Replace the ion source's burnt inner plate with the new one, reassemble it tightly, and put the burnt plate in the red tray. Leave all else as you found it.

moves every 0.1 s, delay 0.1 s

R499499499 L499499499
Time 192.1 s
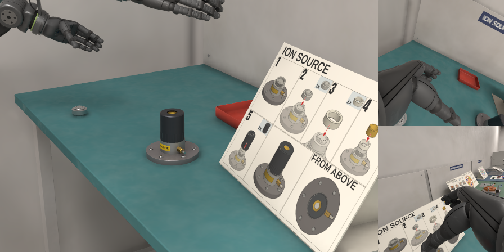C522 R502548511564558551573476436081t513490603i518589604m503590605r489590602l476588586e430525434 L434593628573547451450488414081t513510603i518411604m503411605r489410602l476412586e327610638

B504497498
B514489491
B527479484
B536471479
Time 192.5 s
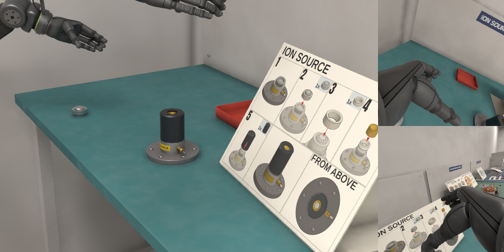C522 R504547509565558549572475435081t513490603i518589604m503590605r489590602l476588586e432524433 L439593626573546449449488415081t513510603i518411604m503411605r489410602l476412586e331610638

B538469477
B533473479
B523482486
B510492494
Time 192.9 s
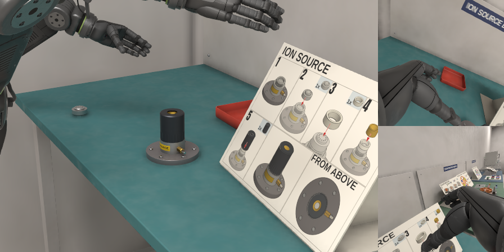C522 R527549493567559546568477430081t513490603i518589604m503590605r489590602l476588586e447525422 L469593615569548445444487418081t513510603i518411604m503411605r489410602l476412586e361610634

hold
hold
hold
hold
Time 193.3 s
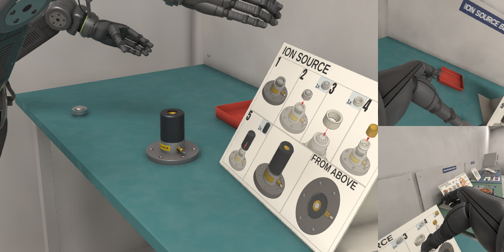C522 R524547493568558545567476430081t513490603i518589604m503590605r489590602l476588586e447524422 L467593615569547445443488419081t513510603i518411604m503411605r489410602l476412586e361610634

hold
hold
hold
hold
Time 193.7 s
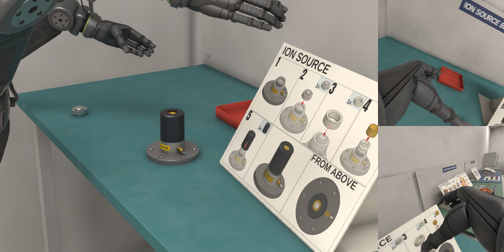C522 R526548493568558545567476430081t513490603i518589604m503590605r489590602l476588586e447524422 L468593615569547445443487419081t513510603i518411604m503411605r489410602l476412586e361610634

hold
hold
hold
hold
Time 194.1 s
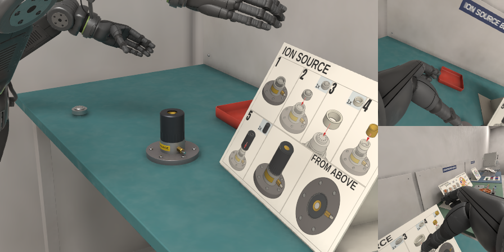C522 R526548493568558545567476430081t513490603i518589604m503590605r489590602l476588586e447524422 L468593615569547445443487419081t513510603i518411604m503411605r489410602l476412586e361610634

hold
Li499500500m500507500r500502500
Li497500500m500525495r500521501l501508504
Li496500500m501544478r501546487l503534504
Li496500500m502542461r502549465l506552486
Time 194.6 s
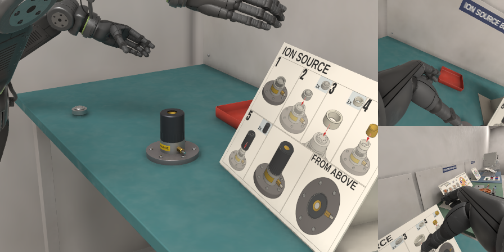C522 R525548493568558545567476430081t513490603i518589604m503590605r489590602l476588586e447524422 L468593615569547445443487419078t513510603i516411604m503429603r489424603l477418589e361610634

Lm501525465r502532455l505543464
Ll503520464
Lm500501493
Lm500500498r500500496
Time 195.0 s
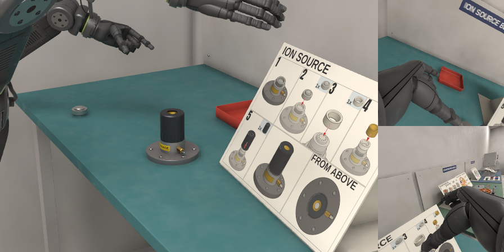C522 R525548493568558545567476430081t513490603i518589604m503590605r489590602l476588586e447524422 L468593615569547445443487419061t513511603i513411604m505463564r492467558l482468556e361610634

L500500498501502500500t500497501i500505502m500500499l500499496
L502501494505507498500t500495501
L505502490509514497500t500496501
L507502487511519496500i500503501
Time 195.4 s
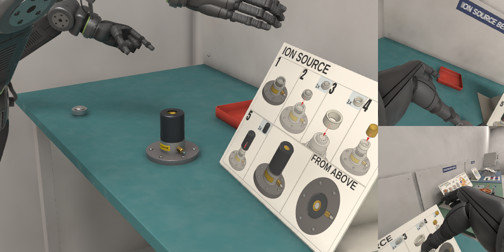C522 R525548493568558545567476430081t513490603i518589604m503590605r489590602l476588586e447524422 L468593614567548443440490421055t513507604i513416605m505463563r492467556l482467550e361610634

L507502486512521496500t500495501i500507501m500500499r500500499l500500499
L507503486513521496500t500499500i500499500m501500500r500499500
L507503486513521496500t500494501i500502500m500500499
L508503485513521496500t500501500i500496499m500500501
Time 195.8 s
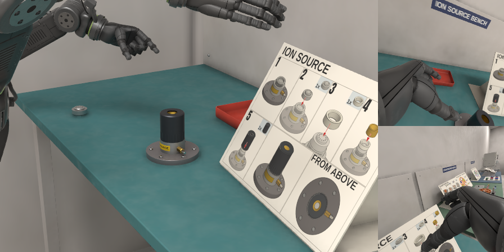C522 R525548493568558545567476430081t513490603i518589604m503590605r489590602l476588586e447524422 L471595609554554436422503437050t513504605i513418606m505463562r492466555l482467550e363608635

L508502485513521496500l501500501
L508502485513521495500t500503499r500501500
L508502485513521495500i500497499
L508503485513521495500m500500499
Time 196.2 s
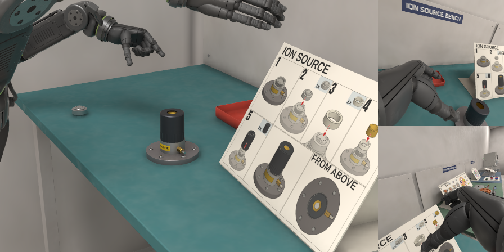C522 R525548493568558545567476430081t513490603i518589604m503590605r489590602l476588586e447524422 L473596604541562433410516459051t513504605i513419606m505463563r492466556l482467550e367607636

L507503484513521496500
L507503484513521496500
L507502484513521496500
L508502484513521496500
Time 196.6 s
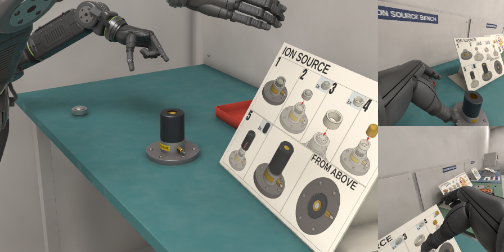C522 R525548493568558545567476430081t513490603i518589604m503590605r489590602l476588586e447524422 L476597599528570435404524485051t513505604i513420606m505463562r492467556l483467550e375609636

L508502484513521496500
L508502484513521496500
L507502483513521496500
L507502483512521496500e527493498
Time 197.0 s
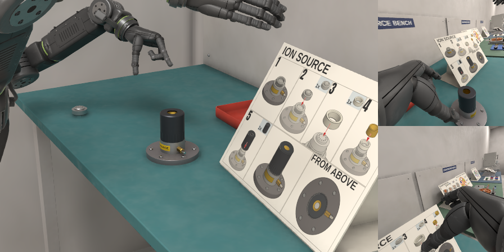C522 R525548493568558545567476430081t513490603i518589604m503590605r489590602l476588586e447524422 L478599594516579441405529513051t513505604i513420606m505463562r492467556l483467550e386610635

L507503483513521496500e524485502
L507503484513521495500e522478504
L507502484513521495500e522476504
L507502484513521496500e523476502
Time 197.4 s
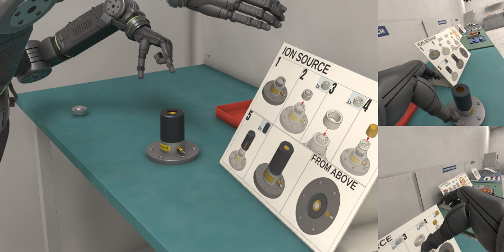C522 R525548493568558545567476430081t513490603i518589604m503590605r489590602l476588586e447525422 L481600589506587451413529541051t513505604i513420606m505463562r492467556l483467550e394607635

L507502484513521496500e525476500
L507503484513520496500e524476499
L507503483512520496500e524475498
L506503483513521496500e523474497
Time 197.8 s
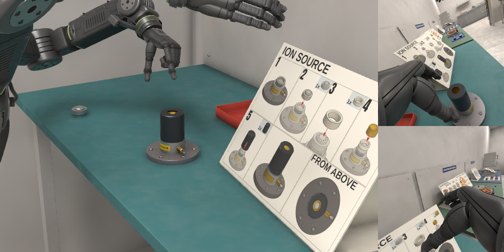C522 R526548493568558545567476430081t513490603i518589604m503590605r489590602l476588586e447524422 L483602584500593464428525564051t513505604i513420606m505463562r492467556l483467550e402599635

L506502483513521496500e524474495
L506502483513521495500e523473494
L506503483513521495500e524473492
L506503483513521495500e525472490
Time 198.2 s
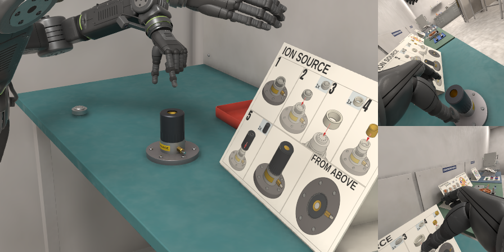C522 R525548493568558545567476430081t513490603i518589604m503590605r489590602l476588586e447524422 L486603579497598478447517583051t513505604i513420606m505463562r492467556l483467550e410590634

L506503484513521496500e523472489
L506504485513520496500e523470488
Re501500500 L504507486512519496500e520473488
L503515489509514497500e513482491
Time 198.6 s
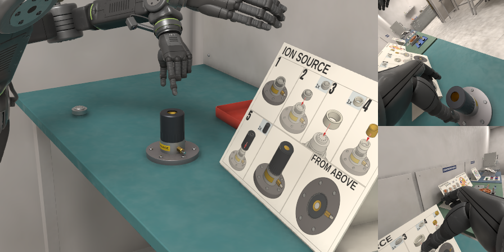C522 R526548493568558545567476430081t513490603i518589604m503590605r489590602l476588586e447524422 L488605574498600494470505595051t513505604i513420606m505463562r492467556l483467550e418580630

L501521493e507491495
L500518497e503498498
L499510499e501499499
hold
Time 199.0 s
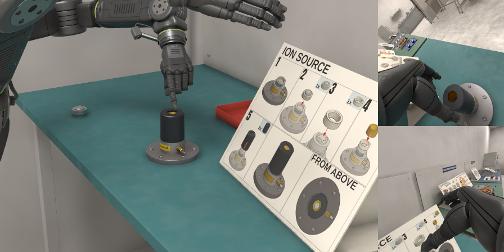C522 R526548493568558545567476430081t513490603i518589604m503590605r489590602l476588586e447524422 L489611572500600500479500598051t513505604i513420606m505463562r492467556l483467550e421576628

hold
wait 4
L498499500
hold
hold
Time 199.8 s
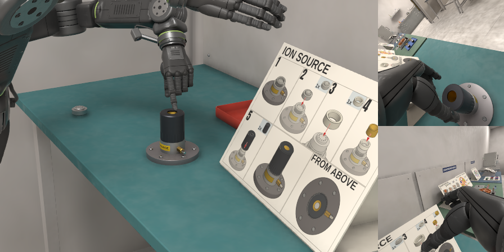C522 R526548493568558545567476430081t513490603i518589604m503590605r489590602l476588586e447525422 L489611572500600500479500598051t513505604i513420606m505463562r492467556l483467550e421575628

hold
L500510502t500495500i500498499
L500521504i500499499
L500529503i500499499
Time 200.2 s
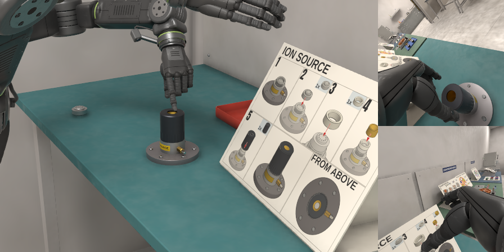C522 R525548493568558545567476430081t513490603i518589604m503590605r489590602l476588586e447525422 L489613572500600500479500598048t513502604i513421607m505463562r492467556l483467550e421576628

L500528502i500498498
L499520500i500497498
hold
Li500500499
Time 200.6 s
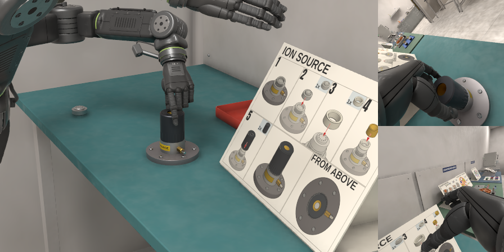C522 R526548493568558545567476430081t513490603i518589604m503590605r489590602l476588586e447525422 L489621573500600500479500598045t513500604i513420605m505463562r492467556l483467550e421580629

Li500501500
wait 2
Lt500494500i500506500
hold
Lt500494500i500506500
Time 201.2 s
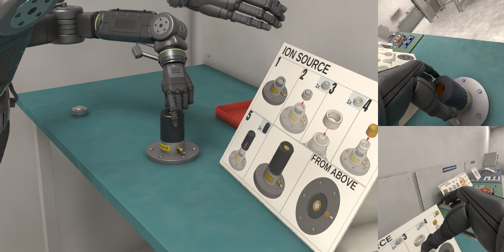C522 R526548493568558545567476430081t513490603i518589604m503590605r489590602l476588586e447525422 L489622573500600500479500598041t513497604i513424605m505463562r492467556l483467550e421581629

Lt500495500i500506500
Lt500496500i500501500
Lt500496500
Lt500495500i500508500l500500499
Lt500484498i501520498m500500498r500500498l500500498
Lt502473495i503531494m500500497
